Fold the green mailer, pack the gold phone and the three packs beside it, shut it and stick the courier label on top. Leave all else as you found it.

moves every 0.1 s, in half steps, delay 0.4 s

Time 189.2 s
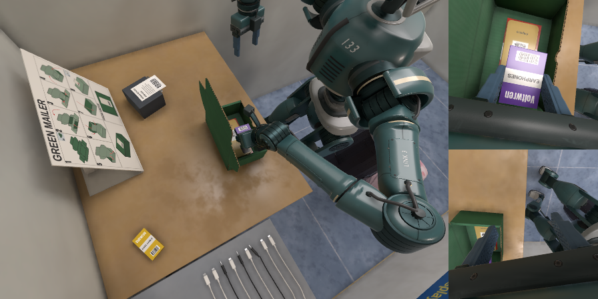C565 R531638414510599489574500567081e537607491 L531667340482587547593499537053e587595260

L496554511e476530505
L495570509e473542508
L496568503e482540504
L500556500e490536501
L501542498500500500510
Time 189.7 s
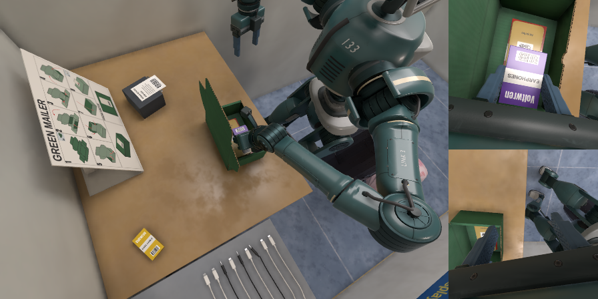C565 R531638414510599489574500567081e537607491 L530671340481587546593500538053e583597261

L501522498500500500507
hold
L500500500
hold
hold
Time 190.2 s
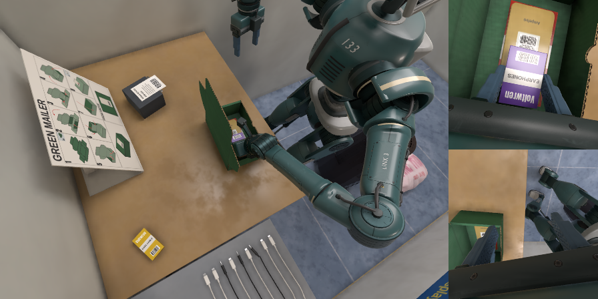C565 R531638414510599489574500567081e537607491 L529686341481587546593500538062e580605262

L500470500
L501440498
L507418492
L518412480
L536430452
L553454426
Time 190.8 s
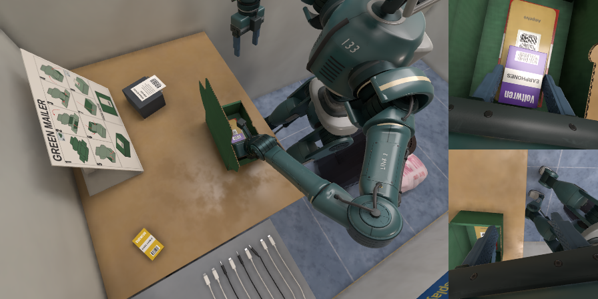C565 R531639414510599489574500567081e537607491 L529684341481587546593500538060e581604261

L553472408
L545480399
L533488392
L523492389
L519494389e565524511
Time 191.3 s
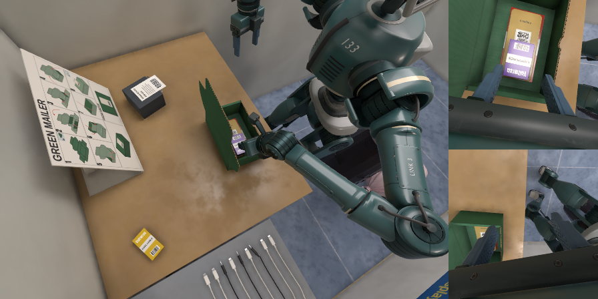C565 R531639414510599488574500567081e537607492 L536665331481587546592500538060e600602255

L518494391e550522509
L516494397501500498500e539518508
L514496409e524512506
L511498426
L510498446
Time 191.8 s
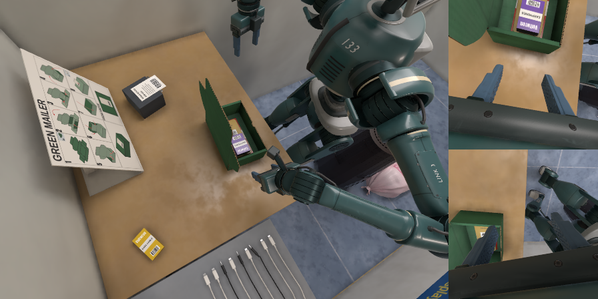C565 R531639414510599488574500567081e537607492 L544661303480586546593501538060e626609255

L506500469
hold
hold
hold
hold
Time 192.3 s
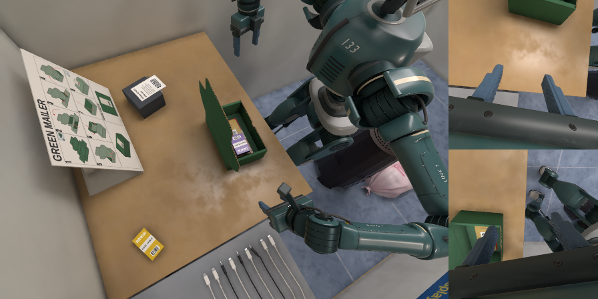C565 R531638414510599489574500567081e537607491 L548660281481586547593500538060e633612257

B501501500
B509504500
L498500499 B523508501
B534512502
B535512502
B525509501
hold
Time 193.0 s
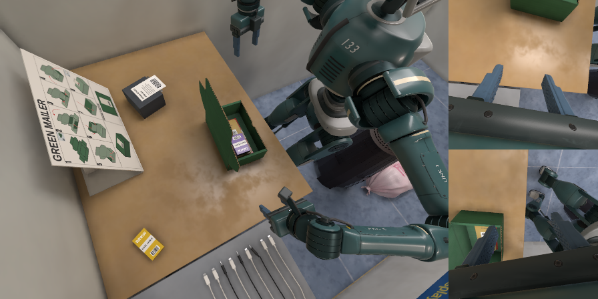C565 R529638413510599488574500567081e533607489 L546659279481586546593500538060e629612254

hold
hold
hold
hold
hold
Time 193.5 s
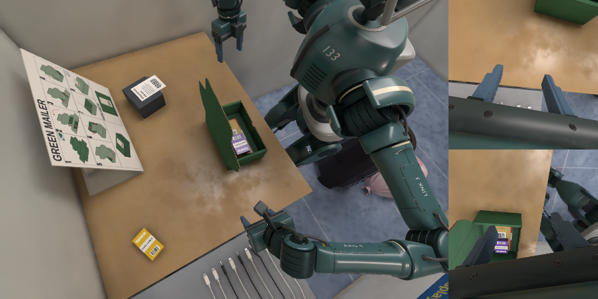C565 R516639406511599489574500568081e523607484 L534660272481586547592500538060e619612249

hold
L471502495487512502540
L438506488473522503540
L411508483463532505540
L399508480458536506538
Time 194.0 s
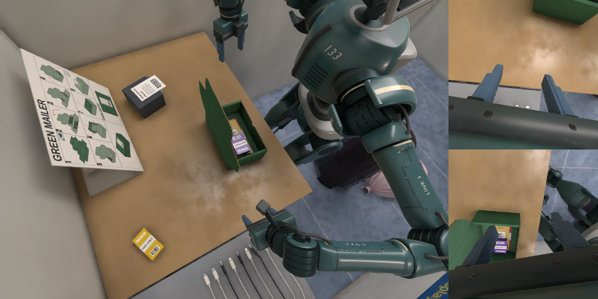C565 R517638407510599489574500568081e523607484 L534660273481586546592500538060e620612250

L391506478455540507500
L389506477455540507500e379458515
L387504476455540507500
L387502476452538508500
L389504477452538508500
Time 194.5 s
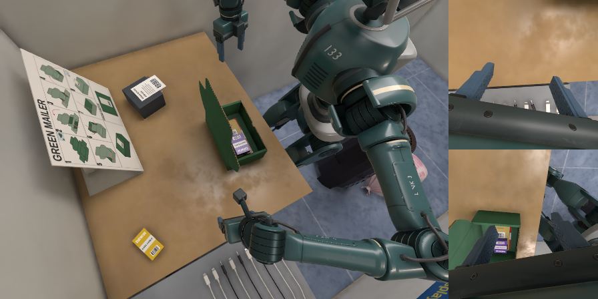C565 R517638407510599489574500568081e523607484 L515662269486596525599511512095e593602247

L387502476455540507500
L386502478455540507500
L388504479455538507500e413494557
L399508480458534506500
L416516483465530506500
